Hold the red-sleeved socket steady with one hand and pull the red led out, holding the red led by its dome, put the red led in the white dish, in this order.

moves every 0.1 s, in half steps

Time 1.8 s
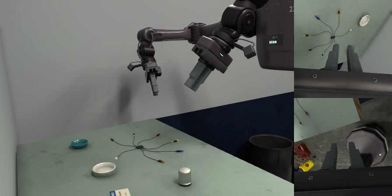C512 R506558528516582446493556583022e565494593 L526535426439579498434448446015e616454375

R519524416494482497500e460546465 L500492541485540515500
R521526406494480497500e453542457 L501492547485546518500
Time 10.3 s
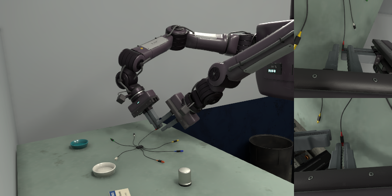C512 R506579474551580468432560542003e532498539 L507575467432561541449420532015e596494388

hold
R506500499
hold
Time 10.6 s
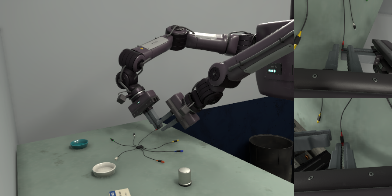C512 R507579474551580468432560542003e532498539 L507575467432561541449420532015e596494388

R504498500
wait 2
L498502501
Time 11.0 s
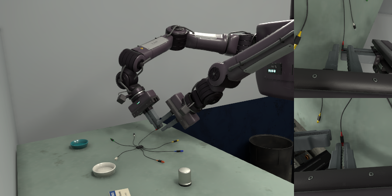C512 R507579474551580468432560542003e532498539 L507575467432561541449420532015e596494388

L494506506
L489512509
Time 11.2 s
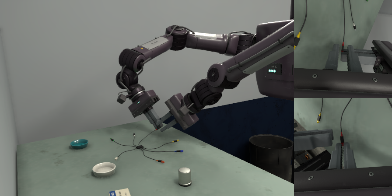C512 R507579474551580468432560542003e532498539 L506576467432561540449420532015e595495388

L487514510
L491512508
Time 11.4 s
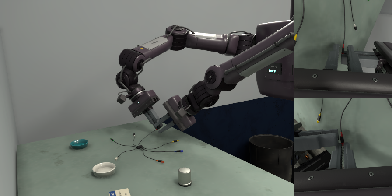C512 R507579474551580468432560542003e532498539 L504578468432561540448421532015e594496390

L494508506501502502500
hold
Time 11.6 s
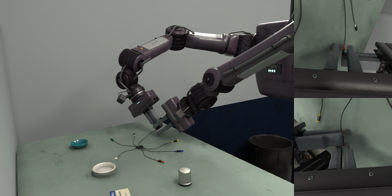C512 R507579474551580468432560542003e532498539 L503579469432560541449420532015e593498391

L500498500
L502498499
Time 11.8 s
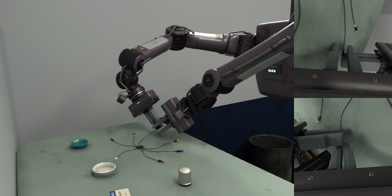C512 R507579474551580468432560542003e532498539 L502579469432560541449420532015e593498391

L502498499500500500485
hold
hold
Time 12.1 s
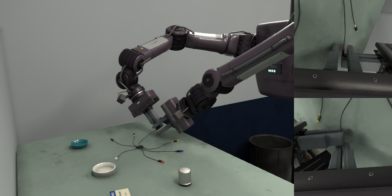C512 R507579474551580468432560542003e532498539 L502579469432560541449420532015e593498391

hold
hold
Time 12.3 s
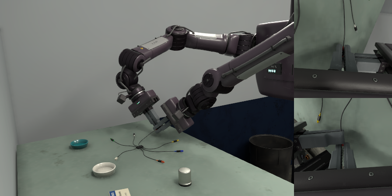C512 R507579474551580468432560542003e532498539 L502579469432560541449420532003e593498391

hold
R505498502
